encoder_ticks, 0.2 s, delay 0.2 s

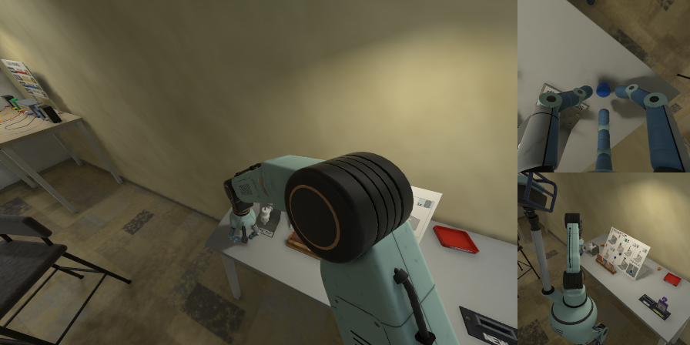R joints -38 34 94 -7 47 -35, 404 333 50, -1 0 -100, 21 98 0, 39, tips 0 -27 147, 24 14 146, -24 14 147. Torso joints 267. Base. Camera 57 223 666, 76 11 -65, 15 -99 0
1613,2430,3113,1973,2580,1645,39,0,-27,147,24,14,146,-24,14,147,267,0,0,2048

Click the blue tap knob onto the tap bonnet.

1613,2433,3116,1970,2573,1649,40,0,-28,147,24,14,147,-24,14,147,267,0,0,2048
